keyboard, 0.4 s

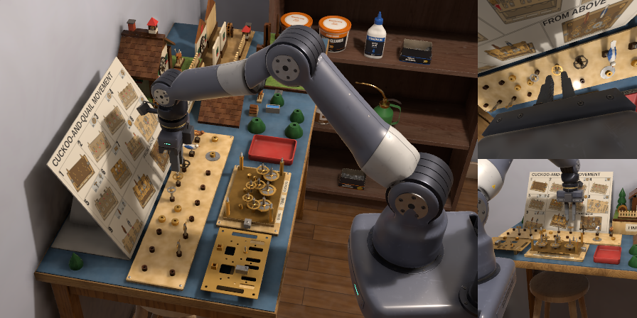R -147 1075 1227, 1 100 0, 21 0 98, 18. Camera 1160, 0 65 76, 100 0 0

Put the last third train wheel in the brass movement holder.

> a1 f27
